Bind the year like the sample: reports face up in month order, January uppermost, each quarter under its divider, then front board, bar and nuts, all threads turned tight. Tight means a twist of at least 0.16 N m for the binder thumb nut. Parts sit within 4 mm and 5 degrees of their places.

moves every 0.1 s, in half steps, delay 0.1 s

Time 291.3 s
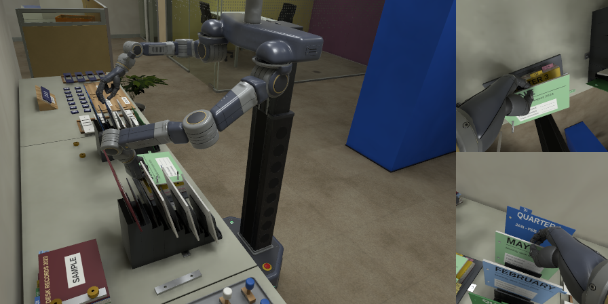C530 R388635585515593465409499458009t520564612i521590625m504587626r490538558l479538555e456596673 L437673521559530575528405515000t522432608i522421627m503421626r490462558l479463555e488608471

R508522500
R504518500 L502498498
R502510500
hold
hold
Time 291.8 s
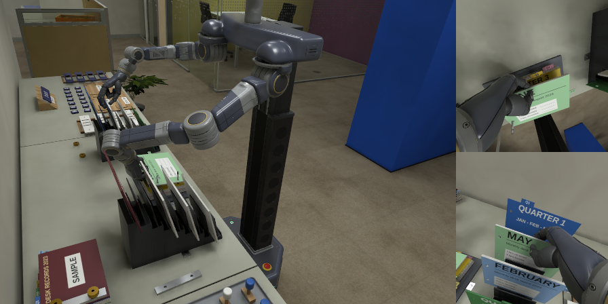C530 R389640585515593465409499458009t520564612i521590625m504587626r490538558l479538555e457600673 L437673521558530575529405515000t522432608i522421627m503421626r490462558l479463555e489609471

R504498500
Lt498509507i500492500m500493500
Lt496517511i500483499m500487500
Lt494524514i500481498m500485499
Lt498510506i501481496m500493499
Lt501496498i501493499m500499500
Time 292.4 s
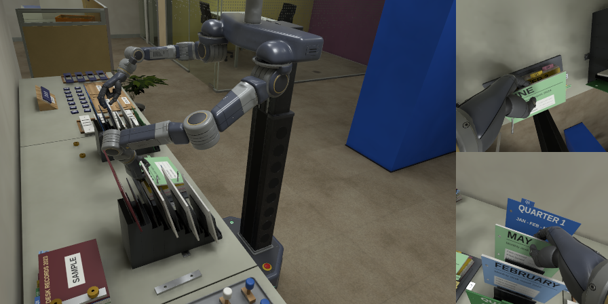C530 R389640585515593465409499458009t520564612i521590625m504587626r490538558l479538555e457600673 L437673521558530576529405515028t518450620i522403625m503411626r490462558l479463555e489609471

Lt502489494i500507501m500503500
Lt502491495i500516502m500508501
Lm500511501
Li500508501m500511500
Li500504501
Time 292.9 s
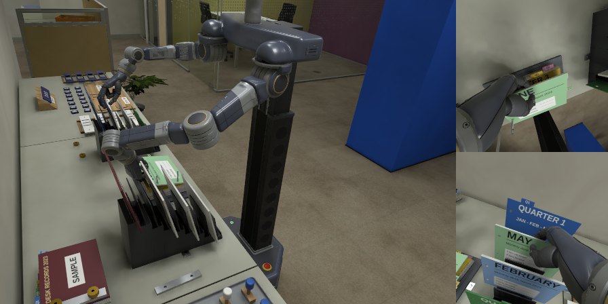C530 R389640585515593466409499458009t520564612i521590625m504587626r490538558l479538555e457600673 L436673521558530575529405515009t520440614i523414626m503417627r490462558l479463555e489609471

L504498500m500503499
Lm500496499
Lm499491498
Lm499488498
Lm500493499
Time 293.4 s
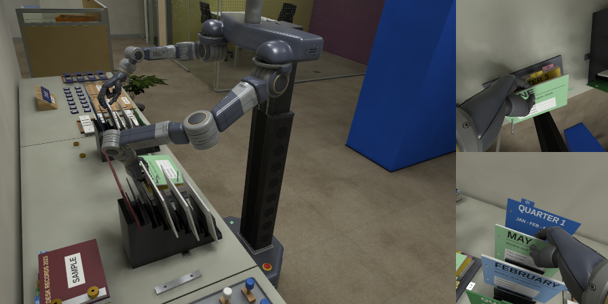C530 R389640585515593465409499458009t520564612i521590625m504587626r490538558l479538555e457600673 L436673521558530576529405515009t520439614i523416627m503414625r490462558l479463555e489609471

Rt502508493i500493500m500493500 Lm501498501
Ri500485501m500487501 Lm501501503
Rt502506494i500485500m500487500 Lm501504503
Rt501504496i500486500m500487500 Lm501505503
Rt502507492i500484499m499485498 Lm500503500
